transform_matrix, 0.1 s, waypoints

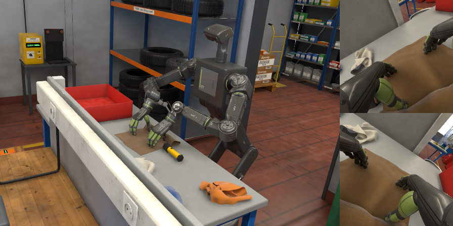R 488 -68 868, -3 17 -98, 100 9 -2, 88, tips 15 -5 124, 21 96 125, 4 100 125, -13 96 122, -27 96 107. L 472 77 868, -2 -18 -98, -100 -9 3, 86, tips 15 4 124, 21 -96 125, 4 -98 125, -13 -96 121, -27 -96 106. Base. Camera 1341 1493 1670, -52 -78 -36, -85 53 8
right matrix: -0.087 0.996 -0.032 0.488 0.981 0.091 0.171 -0.068 0.173 -0.017 -0.985 0.868; gripper: 0.088; thumb: 0.015 -0.005 0.124; index: 0.021 0.096 0.125; middle: 0.004 0.100 0.125; ring: -0.013 0.096 0.122; little: -0.027 0.096 0.107
left matrix: 0.091 -0.996 -0.018 0.472 -0.980 -0.086 -0.180 0.077 0.178 0.034 -0.984 0.868; gripper: 0.086; thumb: 0.015 0.004 0.124; index: 0.021 -0.096 0.125; middle: 0.004 -0.098 0.125; ring: -0.013 -0.096 0.121; little: -0.027 -0.096 0.106
base: 0.000 0.000 0.000

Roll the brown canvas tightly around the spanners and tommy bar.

right matrix: -0.082 0.995 -0.056 0.486 0.982 0.090 0.168 -0.069 0.173 -0.041 -0.984 0.865; gripper: 0.096; thumb: 0.015 -0.009 0.123; index: 0.021 0.099 0.125; middle: 0.003 0.106 0.125; ring: -0.013 0.098 0.122; little: -0.028 0.099 0.105
left matrix: 0.094 -0.995 -0.039 0.470 -0.979 -0.086 -0.183 0.077 0.179 0.055 -0.982 0.865; gripper: 0.096; thumb: 0.015 0.009 0.124; index: 0.021 -0.098 0.125; middle: 0.004 -0.107 0.126; ring: -0.013 -0.099 0.121; little: -0.027 -0.097 0.106
